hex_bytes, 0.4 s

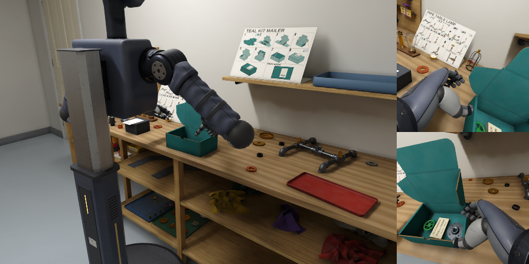R 20 471 1343, -48 72 51, 74 1 68, 62, tips 15 8 125, 21 86 125, 4 85 125, -13 86 121, -27 88 109. L -179 451 1574, 84 54 -5, -7 2 -100, 61, tips 15 -9 124, 21 -85 125, 4 -86 125, -13 -86 122, -27 -88 109. Base. Camera 1381, 0 33 94, 100 1 0

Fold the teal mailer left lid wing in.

7169898CB8B279377F5928008008008008008008008008008008008008008008008B56A08C89738FD6E75BA800800800800800800800800800800800800800800800800800800
